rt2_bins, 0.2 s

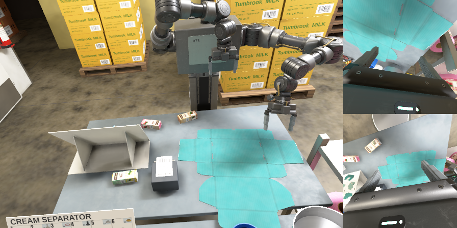R 312 53 1134, 0 0 -100, 0 100 0, 110. L 543 285 938, 44 -13 -89, -2 99 -15, 110. Base. Camera 1298 -145 1685, -77 -7 -63, -1 100 -9

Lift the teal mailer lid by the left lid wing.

0 128 128 128 128 128 128 0 137 120 136 140 118 122 0 128 128 128
